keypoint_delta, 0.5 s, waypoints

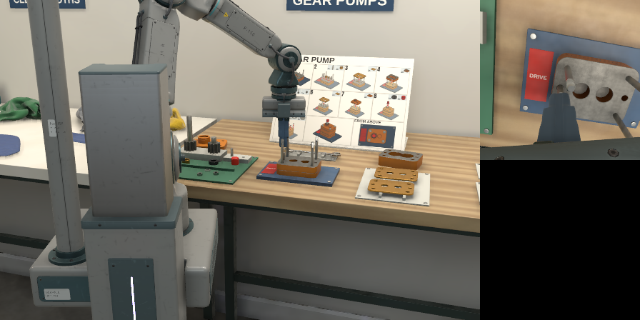R 112 410 1414, 0 100 0, 100 0 -6, 0. Camera 492, 0 31 95, 100 1 0

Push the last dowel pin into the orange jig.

R486456511480499502518499499
